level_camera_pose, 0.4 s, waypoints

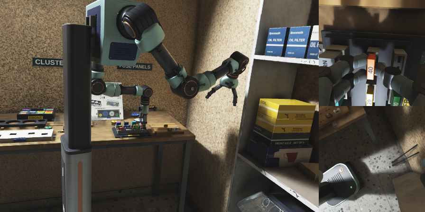R 349 245 1238, -12 90 42, 99 15 -3, 126, tips 0 -75 146, 12 74 147, -12 74 147. L -70 509 1503, -3 100 8, 31 9 -95, 6, tips 0 11 144, 12 -12 146, -12 -12 146. Base. Camera 561, 2 24 97, 100 -7 0
R587561560488590542599515497126t500500500i500500500m500500500 L482627626497600508531509405006t500500500i500500500m500500500 B500500500

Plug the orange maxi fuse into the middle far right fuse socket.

L482624626497600508531509405008
